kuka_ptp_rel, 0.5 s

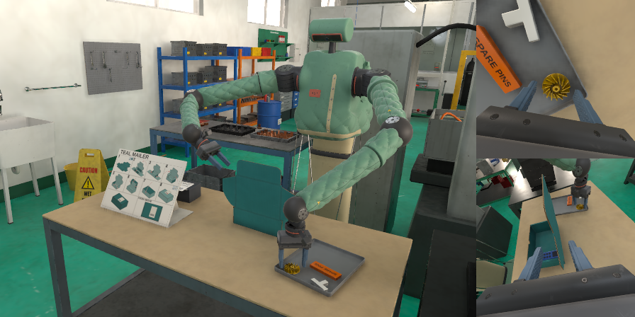R joints 65 59 -79 100 128 -51 -70, 765 -229 267, 1 83 -56, 100 -4 -4, 50. L joints 76 23 -108 57 91 -63 72, 960 187 28, 1 0 -100, 58 -82 0, 71. Torso joints 853. Base. Camera 2020 574 745, -83 -48 -29, -51 86 2

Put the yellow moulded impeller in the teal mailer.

L: PTP_REL {A1 -0.47, A2 -0.21, A3 0.14, A4 -0.53, A5 -0.16, A6 0.23, A7 -0.22}
